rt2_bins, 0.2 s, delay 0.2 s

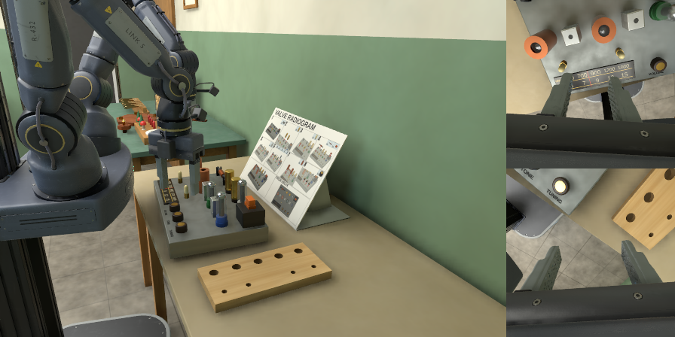R 302 -244 212, 0 0 -100, 80 -60 0, 69. L 341 100 222, 0 0 -100, -21 -98 0, 41. Base. Camera 292 -1012 538, 21 91 -35, 97 -22 1

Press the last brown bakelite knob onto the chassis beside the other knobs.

1 128 128 128 128 128 128 94 128 128 128 128 128 128 160 128 128 128
